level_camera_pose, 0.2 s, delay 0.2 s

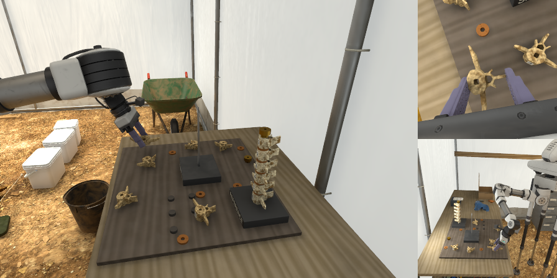R -241 434 859, 47 88 2, 3 1 -100, 56. Base. Camera 502, 0 45 89, 100 0 0
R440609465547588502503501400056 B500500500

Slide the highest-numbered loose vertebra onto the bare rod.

R447597461544588517534501406046
